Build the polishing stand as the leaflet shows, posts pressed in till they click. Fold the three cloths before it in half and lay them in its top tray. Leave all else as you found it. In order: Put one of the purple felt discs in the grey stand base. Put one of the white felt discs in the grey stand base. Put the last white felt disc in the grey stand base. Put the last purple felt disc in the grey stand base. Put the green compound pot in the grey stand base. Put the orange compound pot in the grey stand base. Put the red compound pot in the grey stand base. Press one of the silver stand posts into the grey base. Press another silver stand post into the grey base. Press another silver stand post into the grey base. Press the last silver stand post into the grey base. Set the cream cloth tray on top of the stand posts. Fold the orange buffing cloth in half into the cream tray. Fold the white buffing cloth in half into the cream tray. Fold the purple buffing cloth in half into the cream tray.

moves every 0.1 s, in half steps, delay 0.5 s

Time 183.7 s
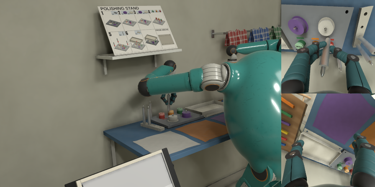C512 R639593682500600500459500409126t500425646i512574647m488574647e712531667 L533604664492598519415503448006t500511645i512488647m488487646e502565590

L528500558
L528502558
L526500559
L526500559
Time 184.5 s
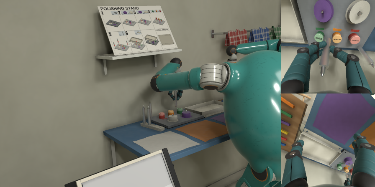C512 R639593682500600500459500409126t500425646i512574647m488574647e712531667 L546604688495598518415506448006t500511645i512488647m488487646e519565612

L519518549
L509526533
L499530517
L496526508
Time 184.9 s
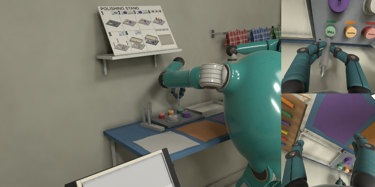C512 R639593682500600500459500409126t500425646i512574647m488574647e712531667 L552604701495598518415506448006t500511645i512488647m488487646e531562622

L498518505
hold
hold
hold
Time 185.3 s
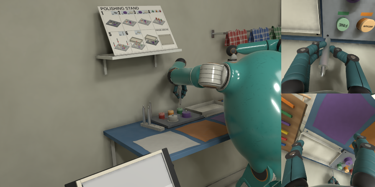C512 R639593682500600500459500409126t500425646i512574647m488574647e712531667 L556608711496598518415506448006t500511645i512488647m488487646e543560628

L500500500
hold
hold
L500502500
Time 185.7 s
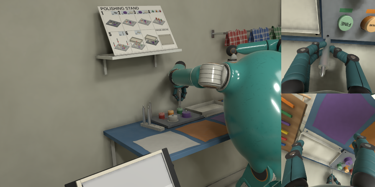C512 R639593682500600500459500409126t500425646i512574647m488574647e712531667 L555612712495598518415506448006t500511645i512488647m488487646e544561629

L502504499t500476487i500522489m500522489
L502506499
L504506501
L503506501
L502508499
L502508499
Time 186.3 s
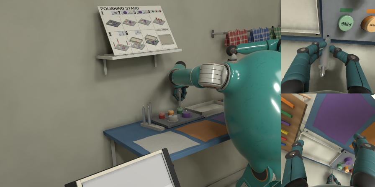C512 R639593682500600500459500409126t500425646i512574647m488574647e712531667 L556612712495598519415506448006t500511645i512488647m488487646e544561629

L500508500
L500506500
L500508500
L500506500
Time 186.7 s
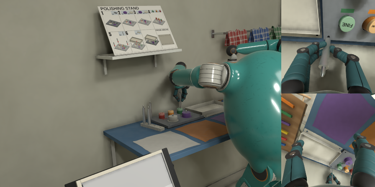C512 R639593682500600500459500409126t500425646i512574647m488574647e712531667 L556613713495598519415506448006t500511645i512488647m488487646e545562629

L500506500
L500506500
L502508499
L500508500
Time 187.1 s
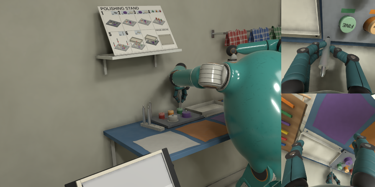C512 R639593682500600500459500409126t500425646i512574647m488574647e712531667 L556615712495598519415506448006t500511645i512488647m488487646e545563629

L500508500
L500506500
L500506500
L500508500
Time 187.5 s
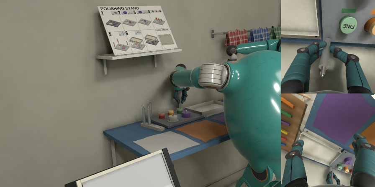C512 R639593682500600500459500409126t500425646i512574647m488574647e712531667 L556617712495598519415506448006t500511645i512488647m488487646e545564629

L500508500
L500506500
hold
hold
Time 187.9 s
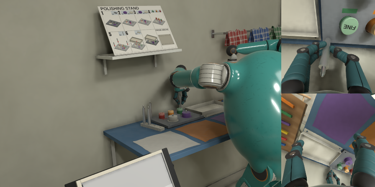C512 R639593682500600500459500409126t500425646i512574647m488574647e712531667 L556618712495598519415506448006t500511645i512488646m488487646e545564628

L500508500
L499512498
L499516498
L499518498
hold
L500520500
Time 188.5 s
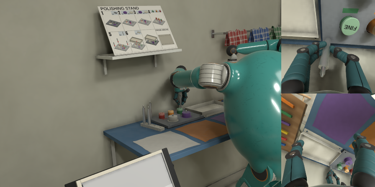C512 R639593682500600500459500409126t500425646i512574647m488574647e712531667 L556619713495598519415506448006t500511645i512488646m488487646e546565628

hold
hold
L501520497
hold
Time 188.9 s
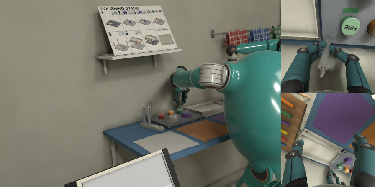C512 R639593682500600500459500409126t500425646i512574647m488574647e712531667 L556619712495598519415506448006t500511645i512488646m488487646e545565628

hold
hold
L502520499
hold
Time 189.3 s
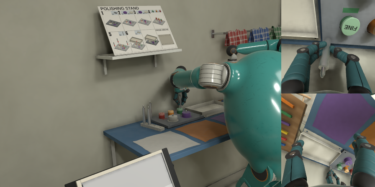C512 R639593682500600500459500409126t500425646i512574647m488574647e711531667 L556620713495598519415506448006t500511645i512489646m488487646e546565628

hold
L502518499
L502516499
L502514499
hold
L502512499
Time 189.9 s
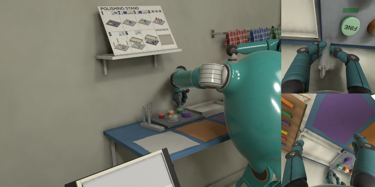C512 R639593682500600500459500409126t500425646i512574647m488574647e712531667 L556620713495598519415506448006t500511645i512489646m488487646e545565628

hold
hold
L502508499
L502504499
L502500499
L502496499
hold
L502496499
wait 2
L500498500
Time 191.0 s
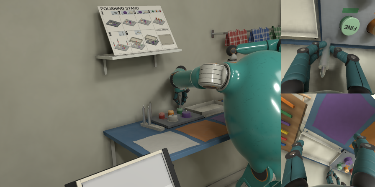C512 R639593682500600500459500409126t500425646i512574647m488574647e712531667 L556619713495598519415506448006t500511645i512488646m488487646e545565628

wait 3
Lt500485493i500514494m500514494
Lt500497499i500502499m500502499
Lt500501500i500499500m500499500
L501500497t500502500i500497500m500498500
Lt500503500i500496500m500497500
Lt500506500i500493500m500494500
Lt500514500i500488500m500486500
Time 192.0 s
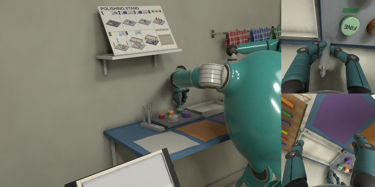C512 R639593682500600500459500409126t500425646i512574647m488574647e712531667 L556619713495598519415506448006t500511645i512488646m488487646e546565629

Lt500512500m500489500
Lm500494500
hold
hold
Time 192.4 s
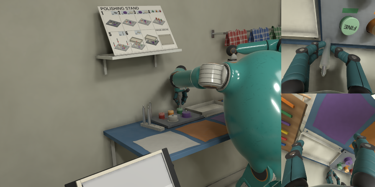C512 R639593682500600500459500409126t500425646i512574647m488574647e712531667 L556619713495598519415506448012t500514645i512486647m488484646e545565628

hold
L504496494
L510492486
L514488474
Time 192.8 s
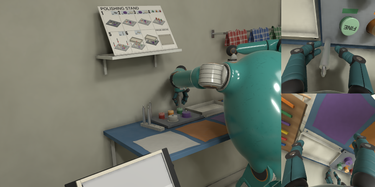C512 R639593682500600500459500409126t500425646i512574647m488574647e712531667 L556619712495598519415506448036t500527646i512475647m488473646e545565628

L517486463
L521482451
L519480445
L502484442497500499500
L482492441496500499500
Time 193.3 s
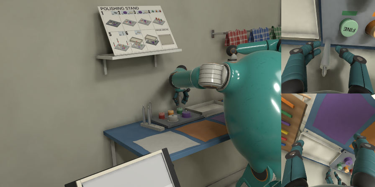C512 R639593682500600500459500409126t500425646i512574647m488574647e712531667 L557618711495598519415506448037t500528646i512474647m488473646e543565628

L469496441496500499500
L466498442496500499500
L464498445496500499500
L465498446496500499500
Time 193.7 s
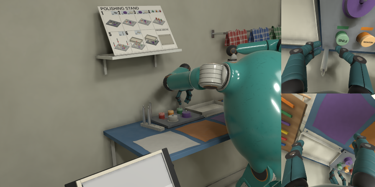C512 R639593682500600500459500409126t500425646i512574647m488574647e712531667 L561615701495598519415506448037t500528646i512474647m488473646e534567623

L462500445496500499500
L462500443496500499500
L464498445494500500500
L464498445
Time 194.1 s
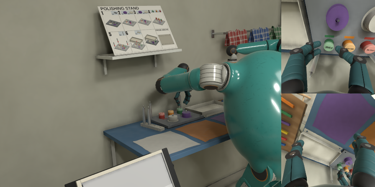C512 R639593682500600500459500409126t500425646i512574647m488574647e712531667 L556613688495598517415505447037t500528646i512474647m488473646e523569615

L464500445496500499500
L462500445496500499500
L462498445496500499500
L462498443496500499500
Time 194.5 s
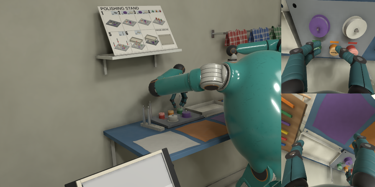C512 R639593682500600500459500409126t500425646i512574647m488574647e712531667 L548613676495599515415504447037t500528646i512474647m488473646e513570605

L462500445496502499500
L459502448496500501500
L453506455496500499500
L448508459
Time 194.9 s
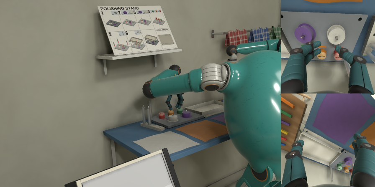C512 R639593682500600500459500409126t500425646i512574647m488574647e712531667 L540613664495599512415502447037t500528646i512474647m488473646e506569595

L447510461497500499500
L447512463497500499500i500499500
L445512462
L443512464497500499500
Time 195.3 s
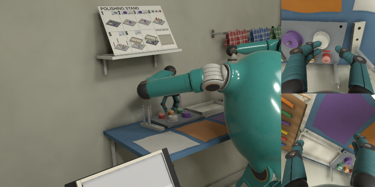C512 R639593682500600500459500409126t500425646i512574647m488574647e712531667 L531613651495599509415500448037t500528646i512474647m488473646e498566580

L442512471497498499500
L442512484497498499500
L449512511
L461510534
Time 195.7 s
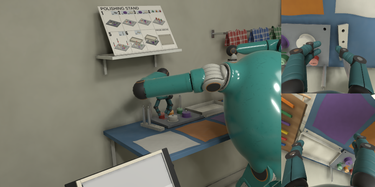C512 R639593682500600500459500409126t500425646i512574647m488574647e712531667 L521615643496600507415500448037t500528646i512474647m488473646e495564571

L472508541
L478504535
L485504524
L492502513
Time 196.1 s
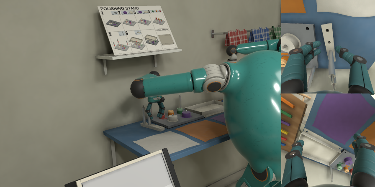C512 R639593682500600500459500409126t500425646i512574647m488574647e712531667 L508617637497600506415500447038t500528646i512473647m488473646e493560562

L496502508
hold
hold
hold
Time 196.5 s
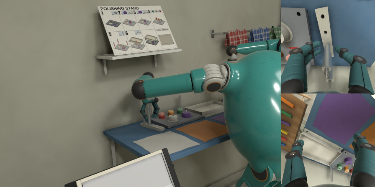C512 R639593682500600500459500409126t500425646i512574647m488574647e712531667 L501619645497600505415500447038t500528646i512473647m488473646e494564569

Lt500495500i500505500m500505500
hold
Lt500495500i500505500
Lt500495500i500505500m500505500
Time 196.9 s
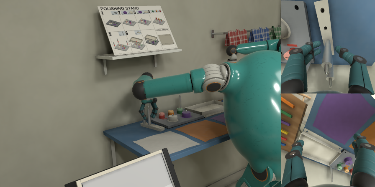C512 R639593682500600500459500409126t500425646i512574647m488574647e712531667 L500619647497600505415500447038t500528646i512473647m488473646e494564570

Lt500495500i500505500
Lt500495500i500505500m500504500
Lt500495500i500505500m500504500
Lt500495500i500505500m500504500
Lt500495500i500505500m500504500
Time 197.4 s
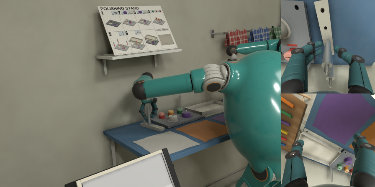C512 R639593682500600500459500409126t500425646i512574647m488574647e712531667 L500619647497600505415500447029t500523645i512477647m488477646e494564570

Lt500495500i500505500m500504500
Lt500499500i500505500m500504500
Lt500501500i500500499m500505500
Lt500493497i500505498m500503499
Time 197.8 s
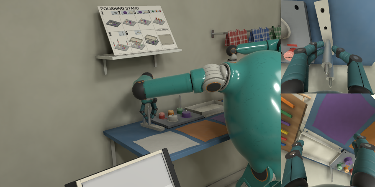C512 R639593682500600500459500409126t500425646i512574647m488574647e712531667 L500619647497600505415500447018t500517645i512483647m488482646e494564570

L500500500t500481492i500512495m500510496
Lt500473486i500519492m500516492
Lt500480490i500515494m500514494
Li500516493m500515493
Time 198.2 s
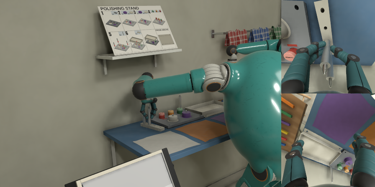C512 R639593682500600500459500409126t500425646i512574647m488574647e712531667 L500619647497600505415500447011t500514646i512487647m488486647e494564570

hold
hold
L500494500
L500486500
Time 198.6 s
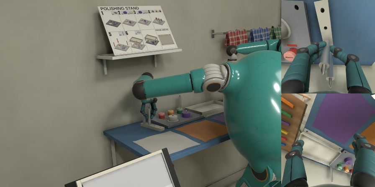C512 R639593682500600500459500409126t500425646i512574647m488574647e712531667 L500619647497600505415500447007t500511645i512488646m488487647e494564570

L500478500
L500472500
L502466499t500480490i500517493m500516493
L508462499t500478488i500519491m500518491
L520472495t500476486i500521490m500520490
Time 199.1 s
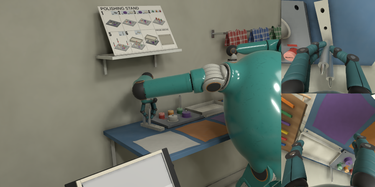C512 R639593682500600500459500409126t500425646i512574647m488574647e712531667 L500619647497600505415500447006t500511645i512488646m488487646e494564570

L533486491499502498500t500474485i500522489m500521490
L540494486
L542498488499500498500t500475485
L542500488
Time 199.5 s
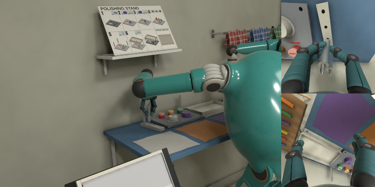C512 R639593682500600500459500409126t500425646i512574647m488574647e712531667 L500613647497600505415500447006t500511645i512488646m488487646e494561570

L540500488501500497500
L540500488501500496500
L542500488
L542500488
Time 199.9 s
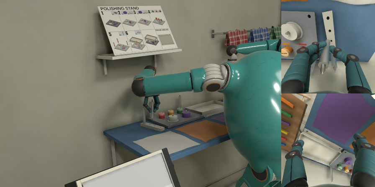C512 R639593682500600500459500409126t500425646i512574647m488574647e712531667 L506609645497600505415500448006t500510645i512488646m488488646e494560570

L540500488499500498500
L540500488
L539500489499500498500
L531500492
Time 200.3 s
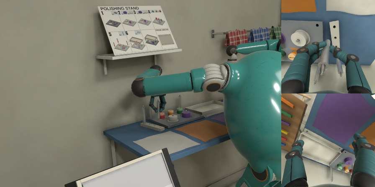C512 R639593682500600500459500409126t500425646i512574647m488574647e712531667 L515609642499600506415502448005t500510645i512488646m488488646e494560569

L523504492499500498500
L513506495
L506508498
hold
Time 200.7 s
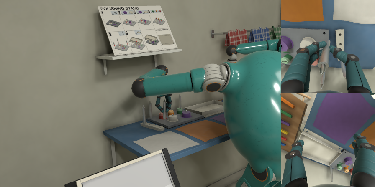C512 R639593682500600500459500409126t500425646i512574647m488574647e712531667 L524609640500600505415503448005t500510645i512488646m488488646e494561570

hold
hold
L498502501502500499500
L498504501
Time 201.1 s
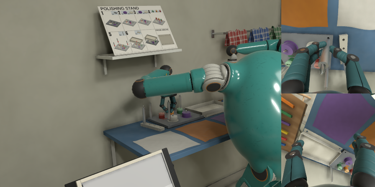C512 R639593682500600500459500409126t500425646i512574647m488574647e712531667 L529610638501600505415503448005t500510645i512488646m488488646e494562570

L498506501502500499500
L498508501502500499500
L497506499502500499500
L497506499502500499500
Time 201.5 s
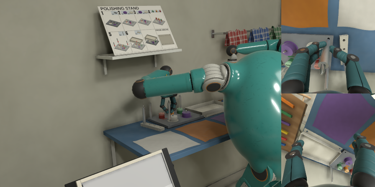C512 R639593682500600500459500409126t500425646i512574647m488574647e712531667 L530611638501600505415504448005t500510645i512488646m488488646e494563570

L498506501502500499500
L498508501
L497508499
L499508498
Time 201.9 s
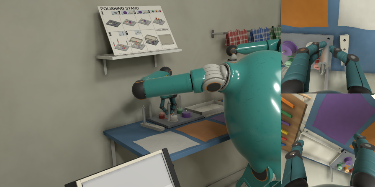C512 R639593682500600500459500409126t500425646i512574647m488574647e712531667 L529612638501600507415505448005t500510645i512488646m488488646e494563569

L500506500
L502506499
L500506500
L500508500t500476486i500522490m500522489
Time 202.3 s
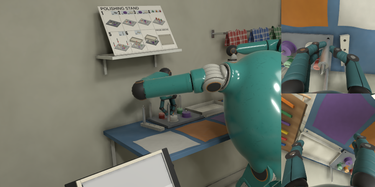C512 R639593682500600500459500409126t500425646i512574647m488574647e712531667 L529614638502600508415506448005t500510645i512488646m488488646e494564568

L500508500502500499500
L500508500
L500506500
L500506500
